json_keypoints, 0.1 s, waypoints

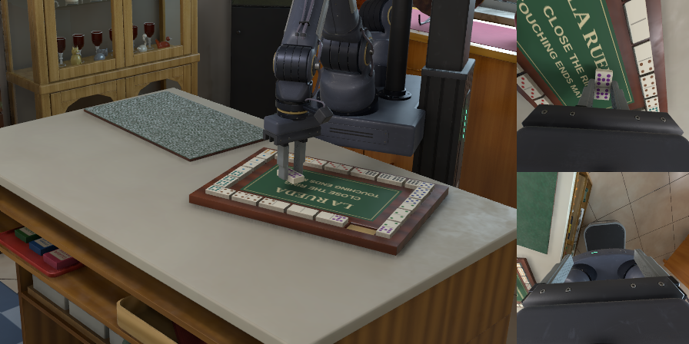R 308 3 316, 0 0 -100, 0 -100 0, 110. L 39 664 64, 0 -1 -100, 56 83 -1, 27. Base. Camera -448 2178 713, 32 -87 -38, -93 -35 3
{"right": {"points": [308.7, 3.4, 436.0, 308.5, 68.3, 315.9, 308.5, -61.7, 316.1]}, "left": {"points": [39.4, 664.4, 184.3, 52.3, 683.0, 64.1, 26.1, 644.3, 64.4]}, "base": [0.0, 0.0, 0.000]}

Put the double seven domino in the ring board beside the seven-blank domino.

{"right": {"points": [308.6, 3.8, 436.1, 308.4, 68.7, 316.1, 308.5, -61.3, 316.2]}, "left": {"points": [-62.2, 727.1, 183.7, -56.2, 742.8, 63.6, -67.6, 710.0, 63.8]}}
